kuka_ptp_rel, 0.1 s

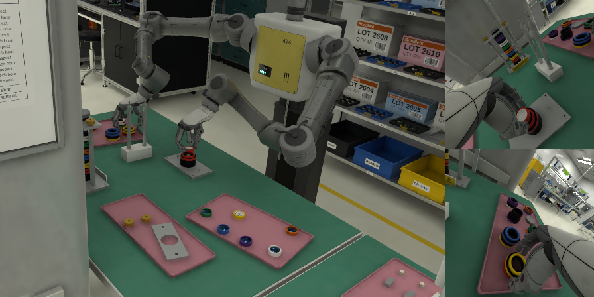R joints 49 77 -66 118 -141 78 -79, 526 -377 30, 0 0 -100, 79 -62 0, 57, tips 13 14 134, 25 87 136, 6 88 135, -11 44 71. L joints 51 25 -72 125 20 -101 84, 511 -39 79, 0 0 -100, -98 17 0, 27, tips 15 -29 134, 26 -72 136, 7 -72 135, -11 -47 60. Torso joints 712. Base. Camera 1483 1000 755, -67 -61 -43, -70 71 9

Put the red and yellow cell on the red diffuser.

R: GRIP(56.9)
L: GRIP(12.0)
